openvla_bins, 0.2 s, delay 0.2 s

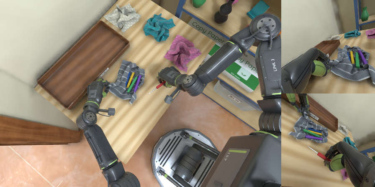R 111 -50 915, -3 25 97, -64 -75 18, 9, tips 16 37 123, 21 61 125, 4 61 124, -12 60 122, -27 60 109. L -159 -31 923, 29 -16 94, 15 98 12, 0, tips 16 -44 122, 21 -57 125, 4 -54 124, -12 -52 122, -27 -54 109. Base. Camera 933, 1 -25 -97

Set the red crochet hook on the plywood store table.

139 133 140 128 125 120 0 128 128 128 128 128 128 128 128 128 128 128 128 128 128 128 128 128 128 128 128 128 0 128 128 128 128 128 128 128 128 128 128 128 128 128 128 128 128 128 128
